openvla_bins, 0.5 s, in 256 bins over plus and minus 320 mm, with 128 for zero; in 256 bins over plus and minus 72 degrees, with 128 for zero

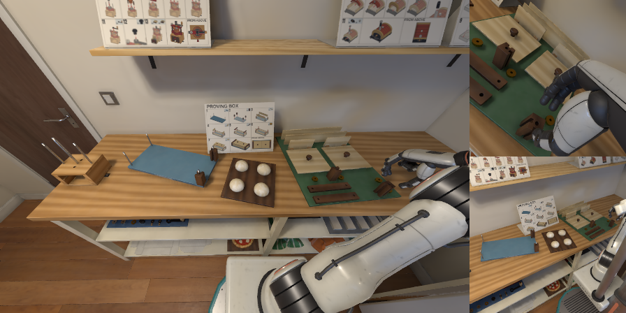R 713 96 694, -2 71 70, -28 -68 68, 48, tips 22 32 176, 34 101 178, 9 101 178, -14 57 94, -31 55 84. Base. Head 0 44. Camera 1563, 0 -72 -69

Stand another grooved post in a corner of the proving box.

128 130 130 128 128 128 89 128 128 128 128 128 128 128 128 128 128 128 128 128 128 128 128 128 128 128 128
